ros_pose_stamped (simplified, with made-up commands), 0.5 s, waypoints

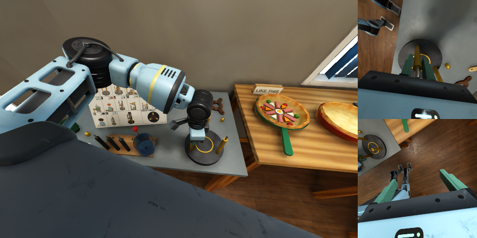R 335 -369 1268, 0 0 -100, 0 -100 0, 110. L 419 54 895, 0 0 -100, 94 35 0, 23. Base. Head 20 52. Camera 160 26 1355, 58 21 -78, 34 -94 0
right_pose: {position: {x: 0.3352, y: -0.3691, z: 1.2679}, orientation: {x: 1.000, y: 0.000, z: 0.000, w: 0.000}}
right_gripper: {position: 0.1100}
left_pose: {position: {x: 0.4185, y: 0.0541, z: 0.8953}, orientation: {x: -0.570, y: -0.822, z: -0.001, w: 0.001}}
left_gripper: {position: 0.0231}
base: {forward: 0.0000, left: 0.0000, turn_left: 0.000}
head: {pan: 0.352, tilt: 0.901}

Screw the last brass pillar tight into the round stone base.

right_pose: {position: {x: 0.3353, y: -0.3691, z: 1.2678}, orientation: {x: 1.000, y: 0.000, z: 0.000, w: 0.000}}
left_pose: {position: {x: 0.4185, y: 0.0542, z: 0.8953}, orientation: {x: -0.489, y: -0.872, z: -0.001, w: 0.001}}
left_gripper: {position: 0.0285}
